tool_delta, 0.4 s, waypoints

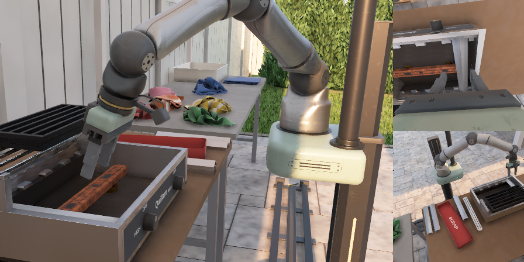R -180 266 729, -33 94 8, -23 0 -97, 58. Camera 441, 1 26 97, 100 -3 0

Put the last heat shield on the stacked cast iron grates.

R503513510500499500500
